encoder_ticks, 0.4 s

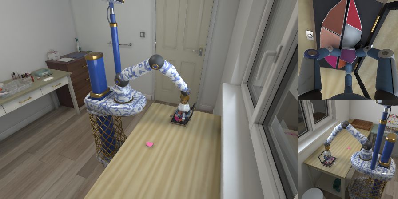R joints 10 53 30 98 -39 39 58, 535 98 21, 1 0 -100, 96 -29 0, 37, tips 0 -27 133, 23 14 132, -22 14 132. Torso joints 548. Base. Camera 670 -980 809, -32 80 -50, 93 36 0
2165,2653,2389,3168,1601,2491,2710,37,0,-27,133,23,14,132,-22,14,132,548,0,0,2048

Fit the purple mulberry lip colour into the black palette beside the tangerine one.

2164,2655,2386,3170,1599,2487,2712,23,0,-25,132,19,12,130,-19,12,131,548,0,0,2048
